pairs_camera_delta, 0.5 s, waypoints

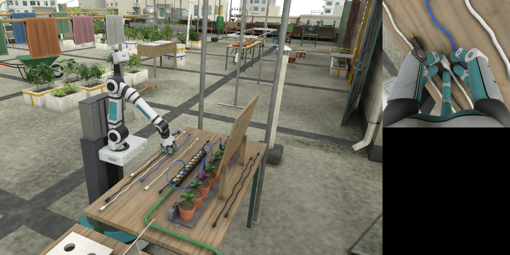R -150 155 2025, 17 66 73, -40 72 -56, 32, tips 0 -25 146, 25 -7 146, 14 19 146, -13 19 146, -25 -8 147. Base. Camera 983, 3 -92 -40

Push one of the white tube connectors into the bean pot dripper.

position x=+3 y=+1 z=+10 rotation rx=-12.3 ry=-2.8 rz=+5.5 grip=+4 thumb thumb_x=+0 thumb_y=+0 thumb_z=+0 index index_x=-1 index_y=+0 index_z=+0 middle middle_x=+0 middle_y=+2 middle_z=+1 ring ring_x=-4 ring_y=+2 ring_z=+2 little little_x=+1 little_y=+0 little_z=+0 | base forward=+0 left=+0 turn_left=+0.0
